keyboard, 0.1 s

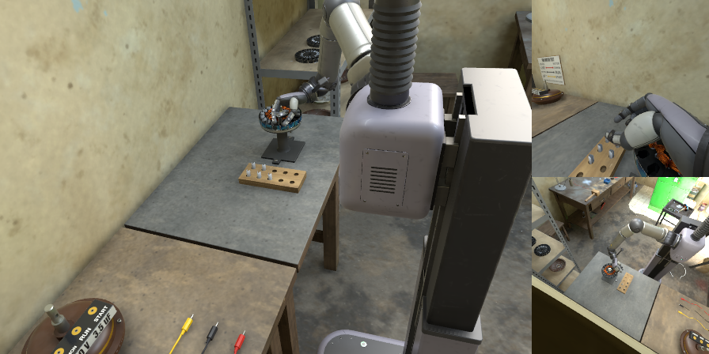R -24 613 1059, -36 56 -75, -93 -23 27, 8, tips 13 25 104, 13 54 105, 6 36 62, -9 33 54. Base. Camera 1586, -7 61 79, 99 11 0

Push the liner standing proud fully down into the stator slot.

> f3
